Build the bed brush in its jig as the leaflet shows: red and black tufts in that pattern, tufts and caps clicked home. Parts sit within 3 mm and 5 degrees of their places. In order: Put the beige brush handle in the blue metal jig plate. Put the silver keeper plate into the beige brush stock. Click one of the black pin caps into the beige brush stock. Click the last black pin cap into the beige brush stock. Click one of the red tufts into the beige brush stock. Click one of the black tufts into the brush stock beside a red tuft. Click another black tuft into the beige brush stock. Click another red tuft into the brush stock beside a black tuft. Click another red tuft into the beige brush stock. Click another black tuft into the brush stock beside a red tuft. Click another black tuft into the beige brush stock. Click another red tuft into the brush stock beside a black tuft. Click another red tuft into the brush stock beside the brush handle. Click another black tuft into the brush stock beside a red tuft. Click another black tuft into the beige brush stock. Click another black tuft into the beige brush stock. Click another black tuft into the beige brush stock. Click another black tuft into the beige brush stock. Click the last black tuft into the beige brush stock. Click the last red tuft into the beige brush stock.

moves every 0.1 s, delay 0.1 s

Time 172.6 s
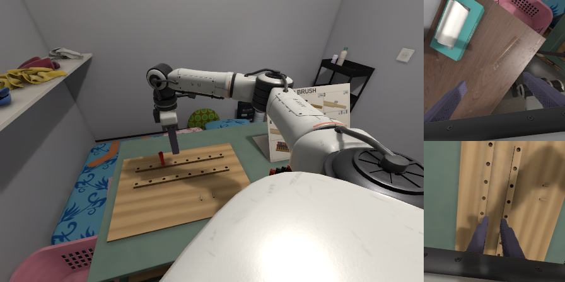C538 R463608375502600499524499403026e532543352 L357569211500600500558500582128e404503152 E445538

R472513511501500502500
R485514507
R495513504
R500513502
R501515501
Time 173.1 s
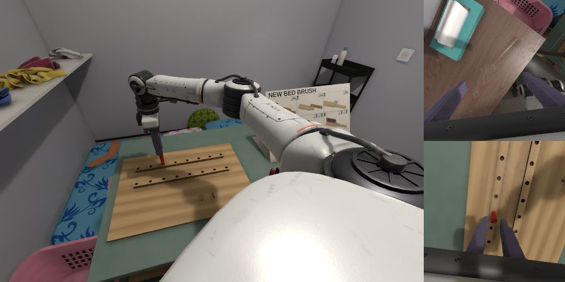C538 R449614379501600499524499403026e517546349 L357569211500600500558500581128e404503152 E445538

R501515501
R500512501
R500508500
hold
hold
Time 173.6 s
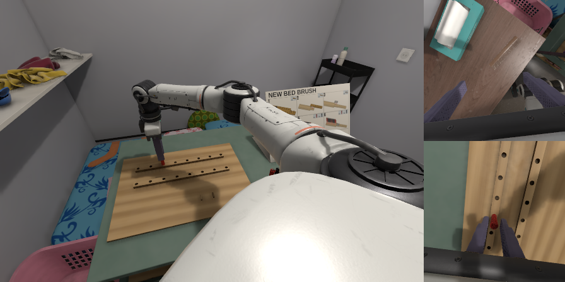C538 R449621380500600500524500403026e517549349 L357569211500600500558500582128e404503152 E445538

hold
hold
R500500500500500500486
hold
hold
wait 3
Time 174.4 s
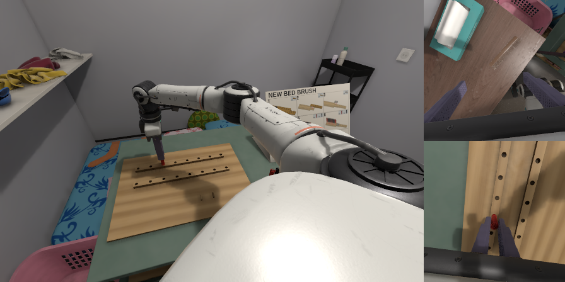C538 R449621380500600500524500403016e517549349 L357569211500600500558500582128e404503152 E445538

R500498500
R500490500
R502482500
R508481498
R517483494
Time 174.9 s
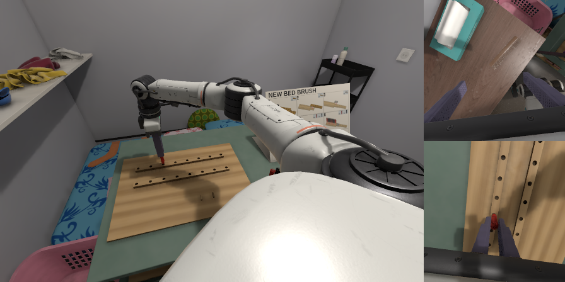C538 R450616380500600500524500403016e518547349 L357569211500600500558500582128e404503152 E445538

R533485489
R549488484
R557491480
R560493479
R561495479
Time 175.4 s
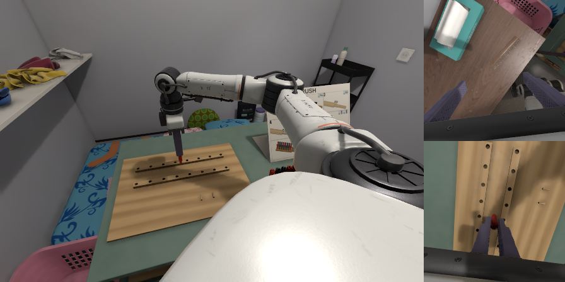C538 R472609371499600501524501403016e542544352 L357569211500600500558500581128e404503152 E445538

R561495479
R561496479
R561496480
R561497479
R561498479e555491463
